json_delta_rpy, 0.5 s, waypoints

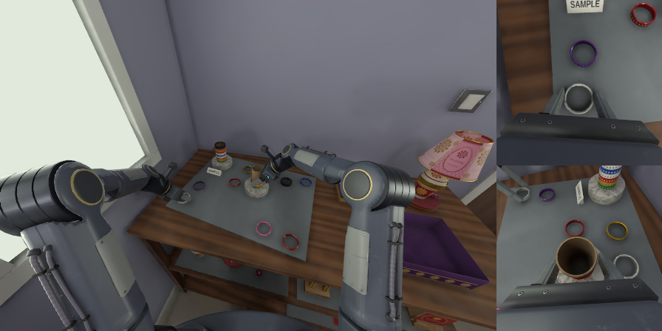R 626 -15 75, 24 59 -77, 93 -37 0, 72. L 551 313 26, 42 -24 -88, -50 -87 0, 57. Base. Camera 59 4 598, 78 3 -62, 3 -100 0

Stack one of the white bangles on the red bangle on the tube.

{"right": {"position": {"x": -8.2, "y": -20.8, "z": 13.8}}, "left": {"position": {"x": 2.0, "y": -8.4, "z": 18.9}, "grip": 0.42}}
